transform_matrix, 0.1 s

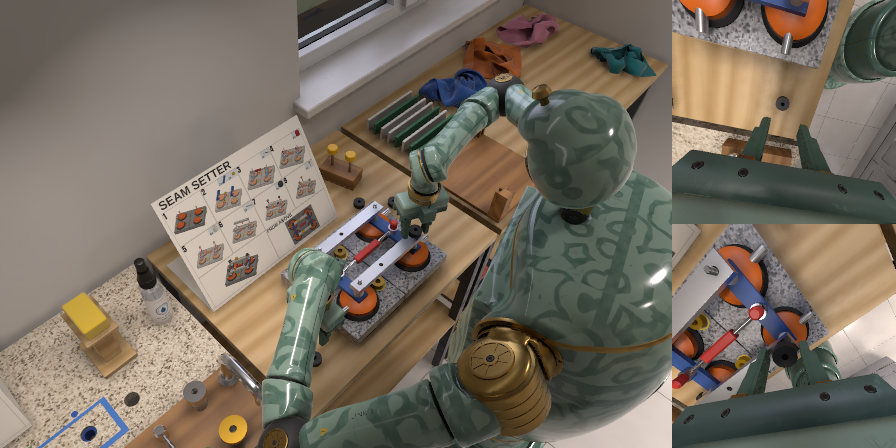R 328 -183 148, 1 0 -100, -66 -75 -1, 41. L 395 155 141, 0 0 -100, -97 26 0, 38. Base. Camera 114 613 1123, 30 -57 -77, -87 -49 2
right matrix: 0.754 -0.656 0.007 0.328 -0.656 -0.754 0.002 -0.183 0.004 -0.006 -1.000 0.148; gripper: 0.041
left matrix: -0.255 -0.967 0.000 0.395 -0.967 0.255 -0.004 0.155 0.004 -0.001 -1.000 0.141; gripper: 0.038
base: 0.000 0.000 0.000

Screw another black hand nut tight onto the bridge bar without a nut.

right matrix: 0.755 -0.656 0.007 0.327 -0.656 -0.755 0.002 -0.183 0.004 -0.006 -1.000 0.159
left matrix: -0.187 -0.982 0.000 0.395 -0.982 0.187 -0.004 0.155 0.004 -0.001 -1.000 0.140; gripper: 0.043
